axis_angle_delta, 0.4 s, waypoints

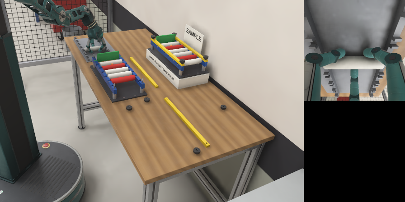R 104 562 21, -12 12 -99, -96 -27 9, 45, tips 0 -31 152, 27 15 152, -27 15 152. Base. Camera 917 -830 756, -23 79 -57, 94 33 7

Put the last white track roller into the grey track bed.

position: 0.0 0.0 0.0; rotation: -0.09 -0.62 -0.78 0.1; gripper: 3.2; thumb: 0.0 0.5 0.0; index: -0.5 -0.3 0.0; middle: 0.8 -0.4 0.0
base: 0.0 0.0 0.0
